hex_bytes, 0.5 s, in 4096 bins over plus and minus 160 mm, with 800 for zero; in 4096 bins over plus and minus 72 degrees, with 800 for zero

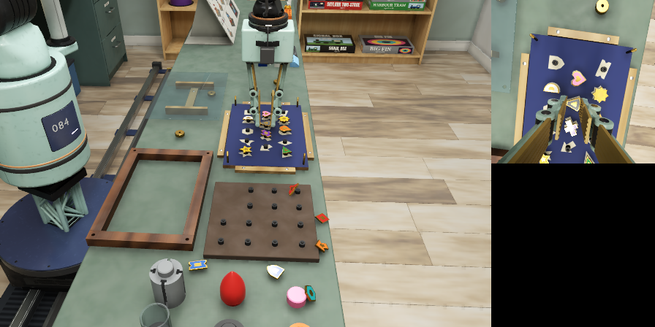R 52 546 944, 0 100 0, 100 0 -5, 26. Base. Camera 589, 0 60 80, 100 0 0

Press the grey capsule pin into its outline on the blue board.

80080080D800800800C4D800800800
